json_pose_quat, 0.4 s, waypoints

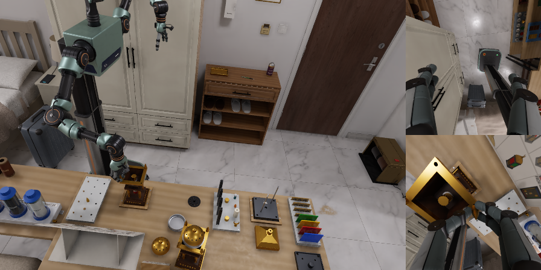R 415 -546 241, 0 0 -100, -46 -89 0, 5, tips 0 -11 145, 12 11 147, -12 12 146. L 314 325 581, 0 0 -100, 0 -100 0, 126, tips 0 75 145, 12 -74 147, -12 -74 147. Base. Camera 938 -1327 1377, -12 73 -67, 97 24 9
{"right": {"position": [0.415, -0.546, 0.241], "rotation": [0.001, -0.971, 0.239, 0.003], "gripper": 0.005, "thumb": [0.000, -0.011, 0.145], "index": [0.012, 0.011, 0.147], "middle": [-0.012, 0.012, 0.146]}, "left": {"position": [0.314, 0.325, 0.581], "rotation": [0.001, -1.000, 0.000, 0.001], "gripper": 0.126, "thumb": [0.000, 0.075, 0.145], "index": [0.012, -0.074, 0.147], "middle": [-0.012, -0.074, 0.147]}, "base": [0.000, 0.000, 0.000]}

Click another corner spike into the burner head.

{"right": {"position": [0.416, -0.546, 0.234], "gripper": 0.000, "thumb": [0.000, -0.006, 0.143], "index": [0.012, 0.006, 0.145], "middle": [-0.012, 0.007, 0.145]}, "left": {"position": [0.314, 0.326, 0.581]}}
